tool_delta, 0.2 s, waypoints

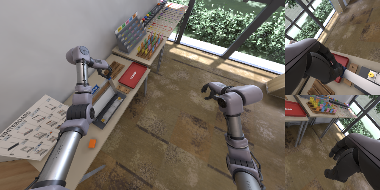R 399 538 279, 0 100 0, 0 0 100, 33, tips 15 23 124, 23 70 125, 5 71 125, -11 40 66, -27 37 59. L -265 561 456, 0 100 1, -90 0 -43, 16, tips 26 -33 123, 22 -64 125, 5 -64 125, -12 -41 58, -27 -39 52. Base. Head 0 63. Camera 885, 0 89 46, 100 0 0

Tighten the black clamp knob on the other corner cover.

R499498501500500500501t500499500i500500500m500500500r500500500l500501500 L505500506499502496520t491513502i501490501m500490500r500502508l500502507 B500500500
